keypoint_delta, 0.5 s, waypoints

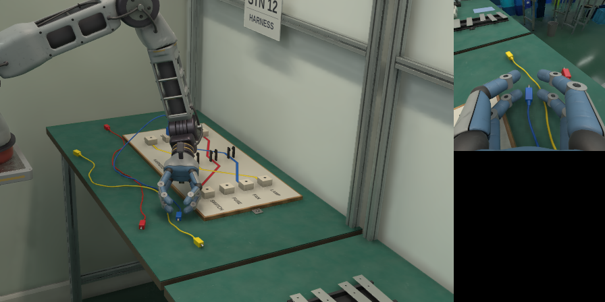R -93 776 1472, -1 47 -88, -100 0 0, 25, tips 18 -21 147, 18 20 147, -18 20 147, -18 -21 147. Base. Camera 817, 1 39 92, 100 -4 0

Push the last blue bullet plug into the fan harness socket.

R502514502494497497503497498t500502500i500498500m500499500r500502500 B500500500
